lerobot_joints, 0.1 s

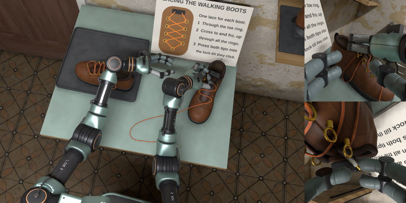R joints 52 -18 72 -52 -79 -46, 760 -225 907, 66 -54 -53, 68 73 10, 9, tips 0 -13 129, 12 12 131, -12 12 131. L joints 60 -8 54 65 -75 46, 728 -60 957, 28 -94 -20, -89 -33 30, 36, tips 0 27 146, 12 -26 147, -12 -26 147. Torso joints 491. Base. Camera 108 -132 2144, 35 8 -93, 25 -97 1
{"right_j1.pos": 52.4, "right_j2.pos": -18.0, "right_j3.pos": 71.6, "right_j4.pos": -51.9, "right_j5.pos": -79.3, "right_j6.pos": -46.2, "right_grip.pos": 7, "right_thumb_x.pos": 0.0, "right_thumb_y.pos": -13.4, "right_thumb_z.pos": 129.4, "right_index_x.pos": 11.5, "right_index_y.pos": 12.5, "right_index_z.pos": 130.7, "right_middle_x.pos": -11.5, "right_middle_y.pos": 12.3, "right_middle_z.pos": 130.7, "left_j1.pos": 59.6, "left_j2.pos": -8.5, "left_j3.pos": 54.2, "left_j4.pos": 65.3, "left_j5.pos": -74.9, "left_j6.pos": 46.3, "left_grip.pos": 28, "left_thumb_x.pos": 0.0, "left_thumb_y.pos": 27.1, "left_thumb_z.pos": 145.7, "left_index_x.pos": 11.5, "left_index_y.pos": -25.7, "left_index_z.pos": 147.0, "left_middle_x.pos": -11.5, "left_middle_y.pos": -25.9, "left_middle_z.pos": 146.5, "t1.pos": 490.7, "forward.pos": 0.0, "left.pos": 0.0, "turn_left.pos": 0.0}

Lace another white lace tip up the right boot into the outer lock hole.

{"right_j1.pos": 51.3, "right_j2.pos": -17.9, "right_j3.pos": 71.9, "right_j4.pos": -52.8, "right_j5.pos": -76.9, "right_j6.pos": -45.5, "right_grip.pos": 7, "right_thumb_x.pos": 0.0, "right_thumb_y.pos": -13.1, "right_thumb_z.pos": 129.7, "right_index_x.pos": 11.5, "right_index_y.pos": 12.6, "right_index_z.pos": 130.6, "right_middle_x.pos": -11.5, "right_middle_y.pos": 12.8, "right_middle_z.pos": 131.1, "left_j1.pos": 60.4, "left_j2.pos": -8.4, "left_j3.pos": 54.4, "left_j4.pos": 65.1, "left_j5.pos": -75.3, "left_j6.pos": 47.3, "left_grip.pos": 28, "left_thumb_x.pos": 0.0, "left_thumb_y.pos": 27.2, "left_thumb_z.pos": 145.7, "left_index_x.pos": 11.5, "left_index_y.pos": -25.8, "left_index_z.pos": 147.0, "left_middle_x.pos": -11.5, "left_middle_y.pos": -25.9, "left_middle_z.pos": 147.2, "t1.pos": 490.7, "forward.pos": 0.1, "left.pos": -0.2, "turn_left.pos": 0.0}
